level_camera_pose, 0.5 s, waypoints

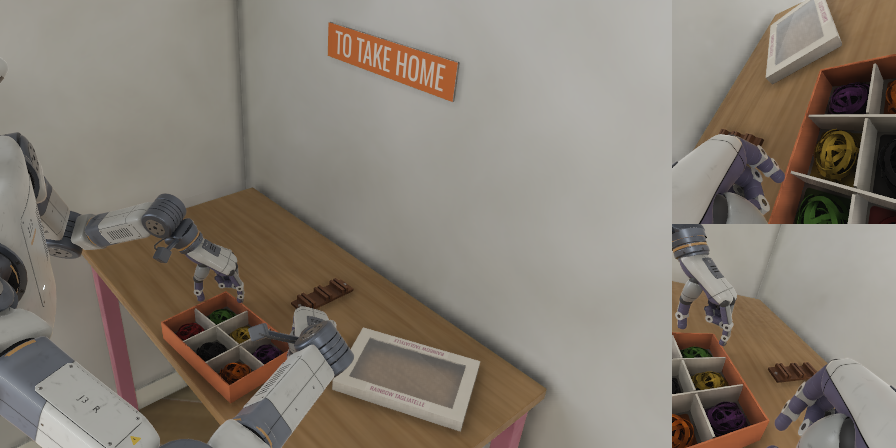R -54 777 858, -27 91 32, 9 -31 95, 5, tips 15 32 125, 15 62 125, 7 43 74, -10 40 66, -22 39 59. L -225 829 1070, 1 100 3, -100 1 2, 47, tips 15 -4 124, 15 -89 126, 6 -44 74, -10 -40 66, -22 -39 59. Base. Camera 905, 2 51 86, 100 -3 0
R486694465473591532509469595005t500500500i500500500m500500500r500500500l500500500 L444707518501600503400501502047t500500500i500500500m500500500r500500500l500500500 B500500500

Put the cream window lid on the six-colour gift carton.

R487694464473591532509469595005i499500500 L444707518501600503400501502048m500500499 B523438571
